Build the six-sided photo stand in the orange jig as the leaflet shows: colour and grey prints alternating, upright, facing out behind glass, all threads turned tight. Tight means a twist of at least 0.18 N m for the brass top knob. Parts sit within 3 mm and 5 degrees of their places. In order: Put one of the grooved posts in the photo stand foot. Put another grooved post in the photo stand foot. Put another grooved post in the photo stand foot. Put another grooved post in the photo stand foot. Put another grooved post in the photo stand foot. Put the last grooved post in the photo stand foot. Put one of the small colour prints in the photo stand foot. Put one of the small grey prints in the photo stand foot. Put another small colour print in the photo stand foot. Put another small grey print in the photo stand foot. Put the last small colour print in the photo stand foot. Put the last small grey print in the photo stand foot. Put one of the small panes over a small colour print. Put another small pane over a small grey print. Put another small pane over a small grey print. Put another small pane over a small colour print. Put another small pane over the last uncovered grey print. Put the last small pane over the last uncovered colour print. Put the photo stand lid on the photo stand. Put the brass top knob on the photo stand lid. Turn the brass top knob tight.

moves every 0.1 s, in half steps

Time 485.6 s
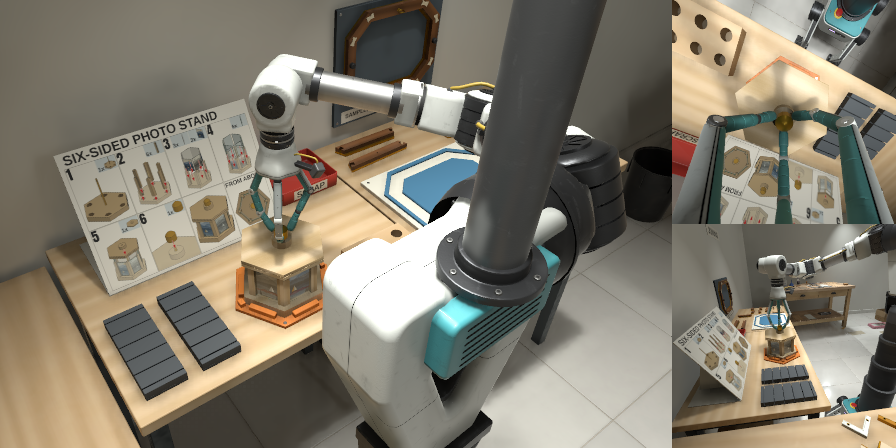C540 R477693475500600500421500439028t500479699i517511699m482510699e566628470

R500498496500340500500i501501500m499501500
R500498496500338500500
R500498498500338500500t500499501i502501500m499501500
R500496498500338500500m499501500
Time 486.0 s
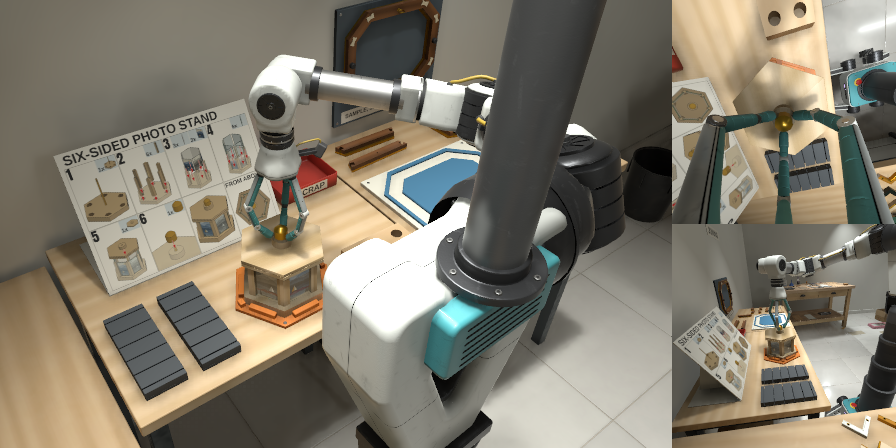C540 R477693475500600500496500400030t500479699i519512699m481510699e566625471

R500496498502338500500t500499501i501500500
R500498496502338500500t500499500
R500498496500338500500
R500498496500338500500
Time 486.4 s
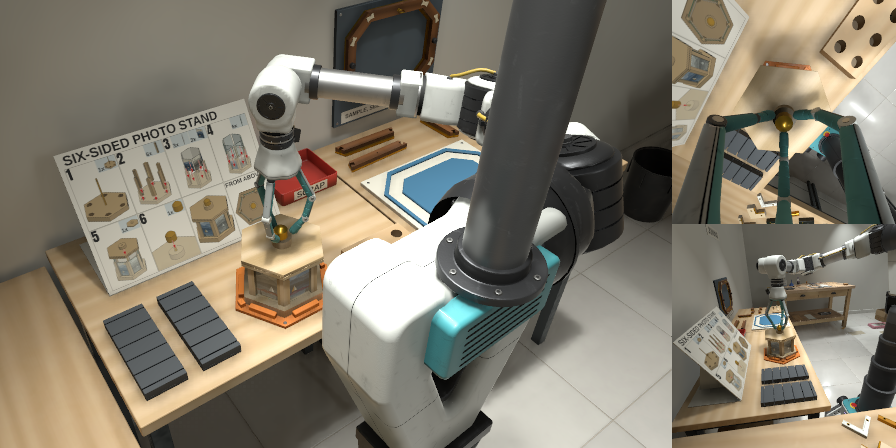C540 R477693475500600500574500433033t500477699i520512699m481511699e566622472

R500498498500338500500
R500496498500338500500
R500496496500338500500
R500498496500338500500
